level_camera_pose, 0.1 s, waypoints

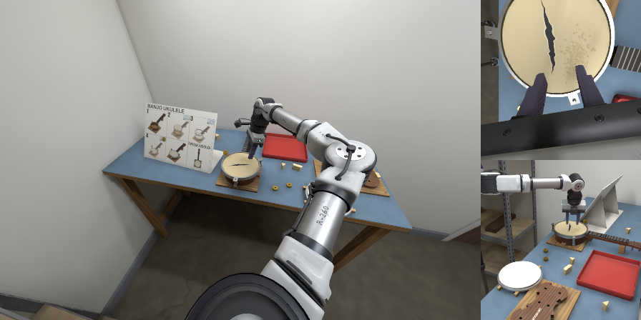R 42 467 580, -22 97 -5, -18 1 98, 40. Base. Camera 598, 0 66 75, 100 0 0
R511617395478597495482501598040 B500500500

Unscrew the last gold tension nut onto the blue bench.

R492617404475597508531500595040
